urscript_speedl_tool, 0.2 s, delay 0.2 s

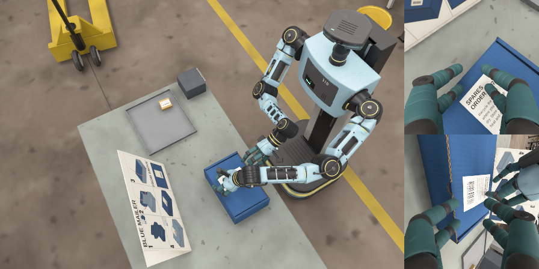R 109 1402 635, -69 59 -41, -51 -80 -30, 36, tips 19 -26 131, 19 26 131, -19 26 131, -19 -26 131. L -20 1416 551, -54 82 18, 34 1 94, 26, tips 18 21 131, 19 -21 131, -19 -21 131, -19 30 134. Base. Camera 1530, -6 87 49, 100 7 0

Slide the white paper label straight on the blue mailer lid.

speedl(in_tool([-0.190, 0.001, -0.096, 0.09, 0.13, -0.11]), a=5) # right
rq_move(169) # right
set_thumb([0.000, 0.000, 0.000]) # right
set_index([0.000, 0.000, 0.000]) # right
set_middle([0.000, 0.000, 0.000]) # right
set_ring([0.000, 0.000, 0.000]) # right
speedl(in_tool([-0.055, 0.034, -0.002, 0.32, 0.00, -0.54]), a=5) # left
rq_move(196) # left
set_thumb([0.000, 0.000, 0.000]) # left
set_index([0.000, 0.000, 0.000]) # left
set_middle([0.000, 0.000, 0.000]) # left
set_ring([0.000, -0.101, -0.012]) # left
set_base([0.000, 0.000, 0.00])
